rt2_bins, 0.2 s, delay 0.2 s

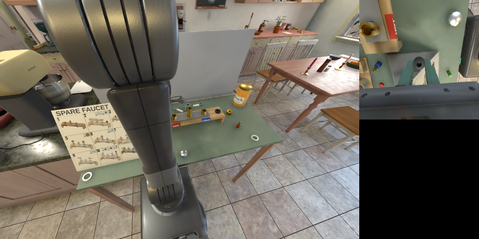R 358 -51 180, 0 1 -100, -100 -1 0, 21. Base. Head -14 46. Camera -92 -19 662, 68 -17 -72, -24 -97 0

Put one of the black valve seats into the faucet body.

0 159 111 128 128 128 128 255 128 128 128 128 128
